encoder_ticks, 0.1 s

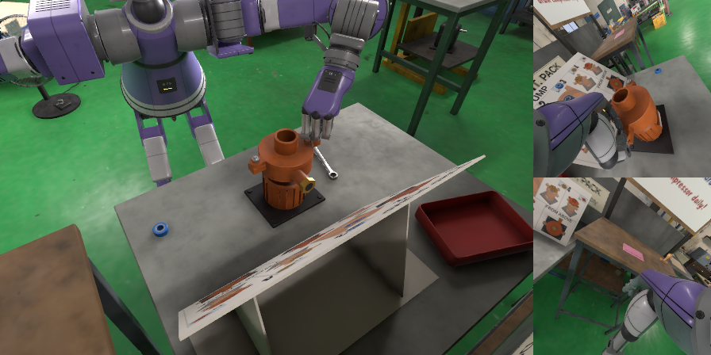R joints 29 83 48 112 87 -96 17, 419 -434 217, 0 0 -100, 100 0 0, 96, tips 15 -12 123, 21 106 124, 4 106 125, -13 107 122. L joints 143 70 -93 108 107 -66 -12, 510 237 140, 0 1 -100, -65 76 1, 2, tips 18 -34 107, 18 -60 108, 6 -43 74, -10 -40 66. Torso joints 289. Base. Camera 959 -34 550, -66 24 -71, 36 93 -2
2373,2995,2596,3323,3039,955,2242,96,15,-12,123,21,106,124,4,106,125,-13,107,122,3671,2847,992,3275,3265,1303,1913,2,18,-34,107,18,-60,108,6,-43,74,-10,-40,66,289,0,0,2048

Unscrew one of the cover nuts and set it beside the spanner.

2374,2994,2598,3324,3039,954,2242,96,15,-12,123,21,106,124,4,106,125,-13,107,122,3700,2854,959,3294,3247,1324,1958,0,18,-36,104,19,-54,105,6,-43,71,-10,-41,63,289,0,0,2048
